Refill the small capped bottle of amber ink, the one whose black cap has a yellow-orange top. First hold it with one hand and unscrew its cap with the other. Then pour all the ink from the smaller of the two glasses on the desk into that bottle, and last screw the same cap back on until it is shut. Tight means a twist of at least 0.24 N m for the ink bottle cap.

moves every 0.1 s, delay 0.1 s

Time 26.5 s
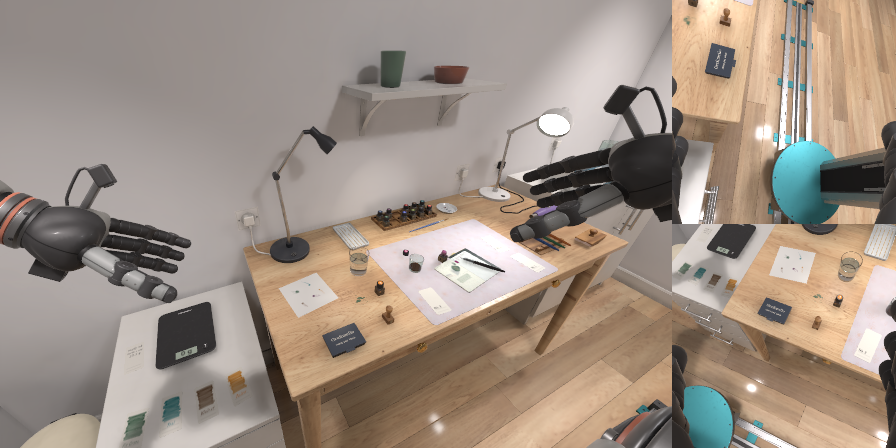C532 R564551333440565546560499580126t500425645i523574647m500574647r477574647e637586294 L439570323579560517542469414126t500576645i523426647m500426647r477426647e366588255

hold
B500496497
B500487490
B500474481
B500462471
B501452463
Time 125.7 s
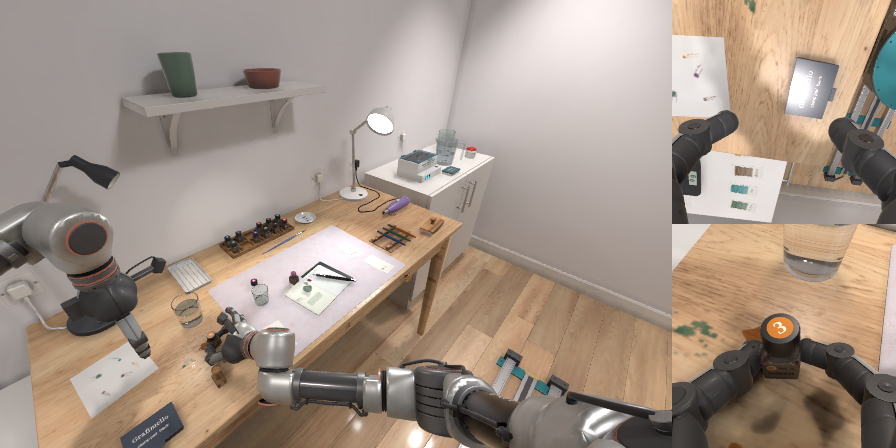C532 R419667365420545540538486592017t500480644i523578645m500515645r477589640e545636314 L404619330500600500579500438059t500539645i523398629m500462647r477397629e365576259

Rt500499500m500501500
Rt500499500
Rt500498500m500500499
Rt500497500m500501500
Rt500494500i500510495m500506500r500506496
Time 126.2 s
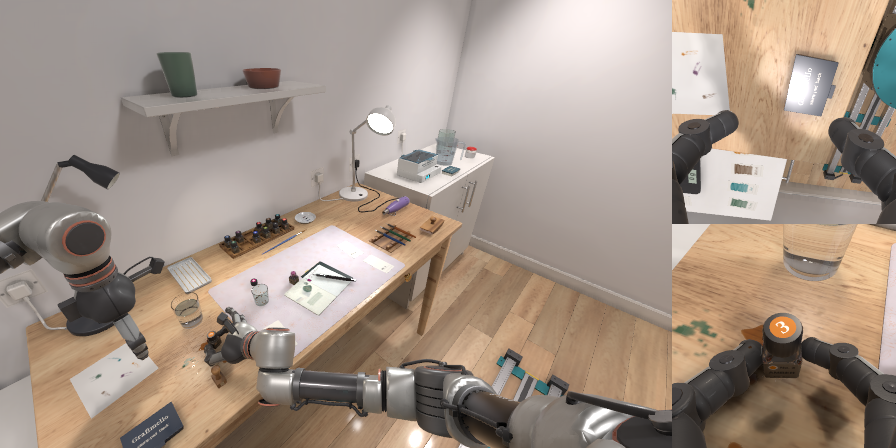C532 R419667365420546540538486592023t500477644i523578645m500518645r477589640e545636314 L404618330500600500578500438059t500539645i523398629m500462647r477397629e365576258

Rt500494500i500517491m500508501
Rt500497500r500510492
Ri500513491
R501498500t500495500i500509493m500506500r500507494
R502494500t500493500i500507494m500508500r500507494
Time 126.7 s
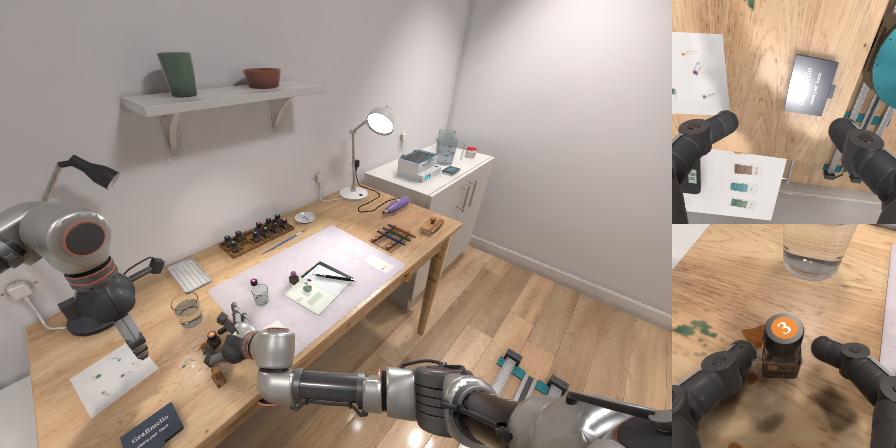C532 R419667364420546540538486592036t500472645i523596634m500526646r477595636e545636314 L404618330500600500579499438059t500539645i523398629m500462647r477397629e365576258

R504487499
R506478498i500503498r500506495e511492511
R510470498e516488515
R516463499e520486517
R522462501t500494500m500505500e525484518
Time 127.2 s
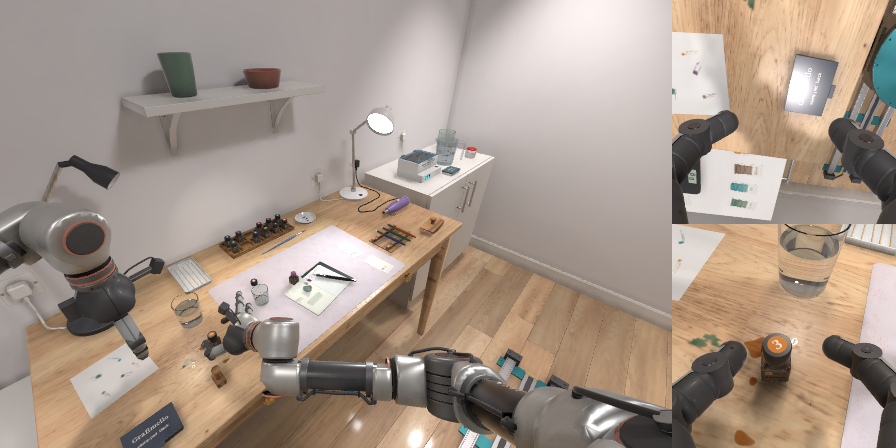C532 R423656364420546540538486591049t500466645i523603629m500533646r477602630e550633318 L404618330500600500579499438059t500539645i523398629m500462647r477397629e365576258

R527463503e529482517
R531465505e532481516 L500500500
R532466506e532480515
R529469505e529480512
R525473505e524481510
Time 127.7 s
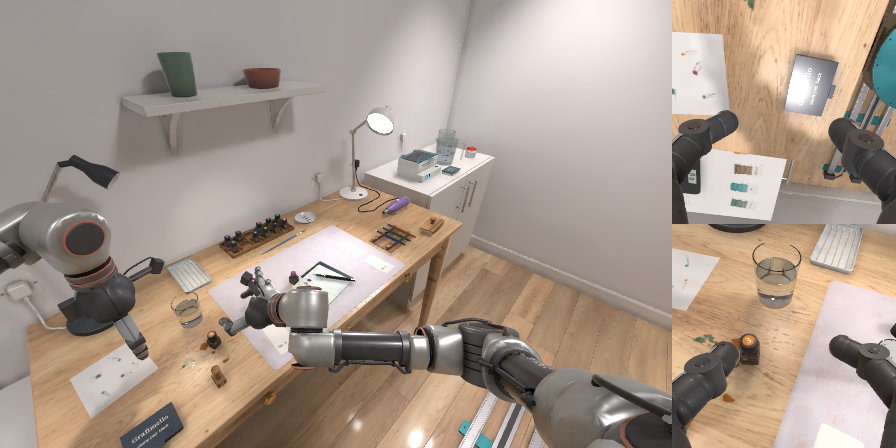C532 R439635366420545540538486591059t500461645i523603629m500537646r477602629e566623327 L404618330500600500579499438059t500539645i523398629m500462647r477397629e365576258

R519480504
R512487503
R506493502
R502497501
hold
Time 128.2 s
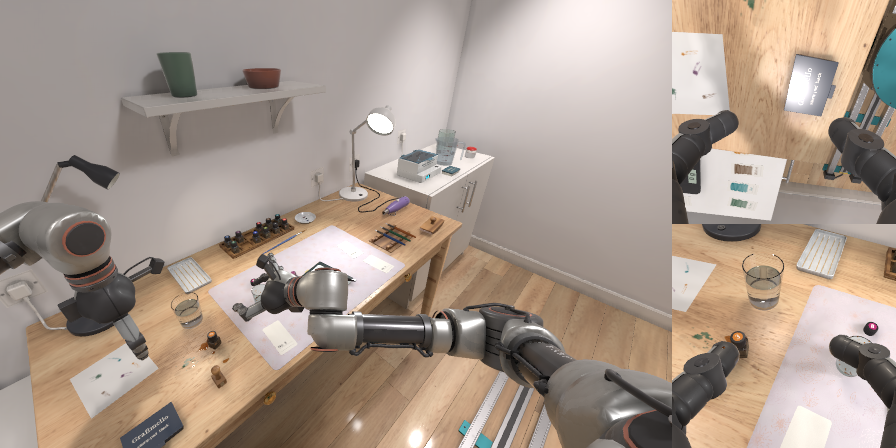C532 R446627367420546540538486592059t500461645i523603629m500538646r477602629e575617331 L404618330500600500579499438059t500539645i523398629m500462647r477397629e365576258

R500500500
hold
hold
hold
hold
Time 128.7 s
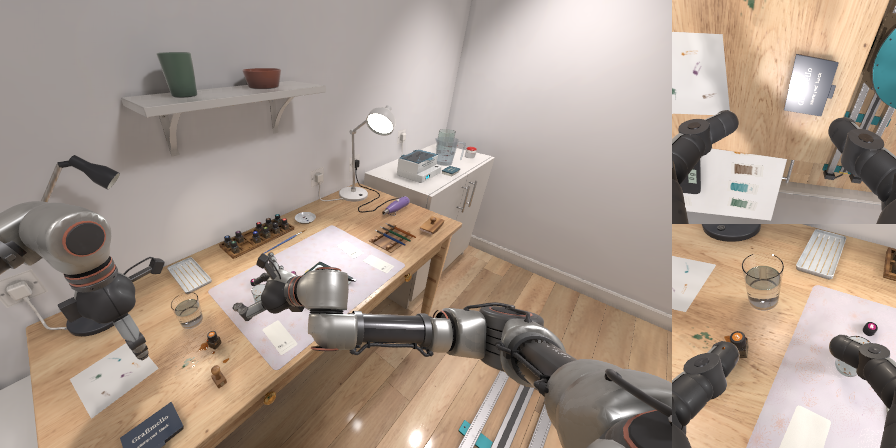C532 R446627367420546540538486592059t500461645i523603629m500538646r477602629e575616331 L404618330500600500579500438059t500539645i523398629m500462647r477397629e365576258

hold
hold
hold
hold
hold
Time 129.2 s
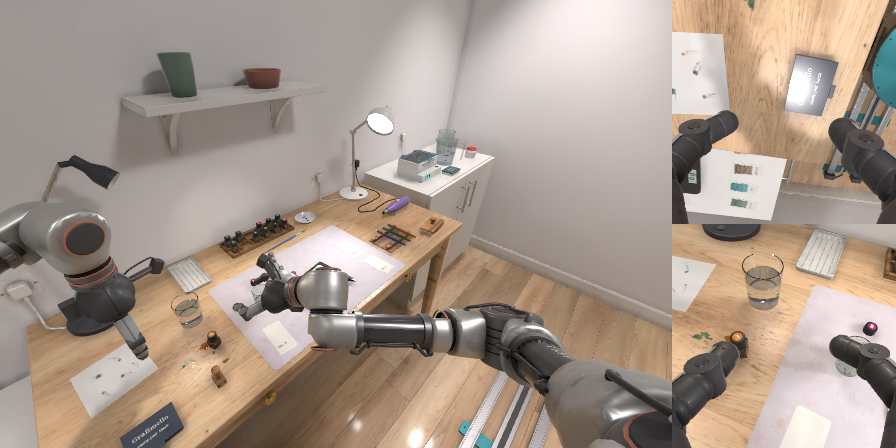C532 R446627367420546540538486592059t500461645i523603629m500538646r477602629e575617331 L404618330500600500579499438059t500539645i523398629m500462647r477397629e365576258

hold
hold
hold
hold
hold
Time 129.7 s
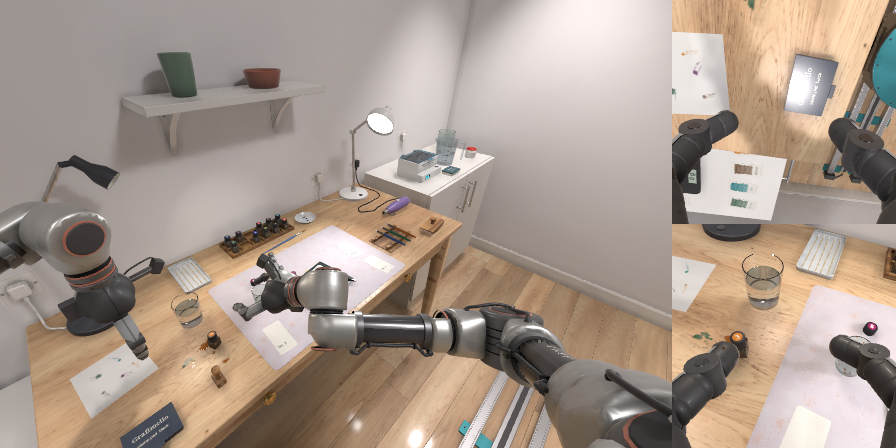C532 R446627367420546540538486592059t500461645i523603629m500538646r477602629e575617331 L404618330500600500579499438059t500539645i523398629m500462647r477397629e365576258

done
